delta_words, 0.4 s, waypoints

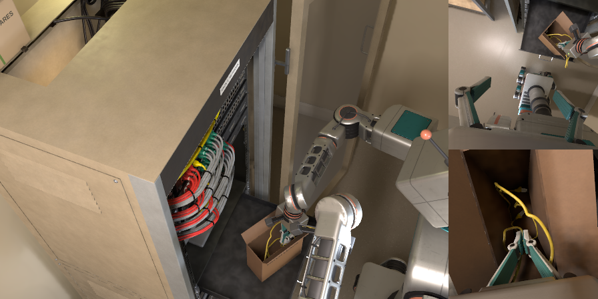R 131 1553 794, -11 99 -8, -59 0 81, 2. L 197 1177 530, 0 100 0, 41 0 91, 144. Camera 1645, -4 79 62, 100 6 0

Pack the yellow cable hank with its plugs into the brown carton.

R right 5 down 16 away 4 tipaway 0 open 13 L right 0
